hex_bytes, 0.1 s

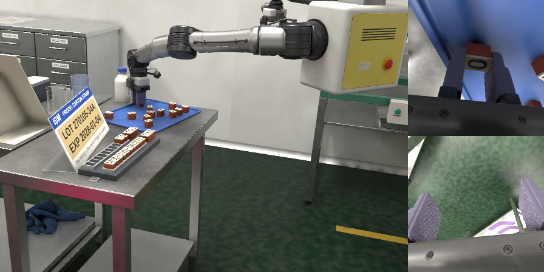R 318 271 2099, 0 100 0, 86 0 51, 94. L -243 539 1851, 0 100 0, 59 0 -81, 26. Base. Camera 572, 2 35 94, 100 -5 0

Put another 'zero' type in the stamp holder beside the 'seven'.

8008008008008008000007FA80377B800800800C2A800800800
